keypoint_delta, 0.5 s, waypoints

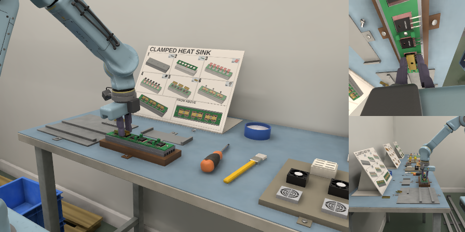R -132 284 827, 5 100 7, -55 9 -83, 19. Base. Camera 335, 0 28 96, 100 -2 0

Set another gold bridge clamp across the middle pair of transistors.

R500490501502500504497501496 B500500500
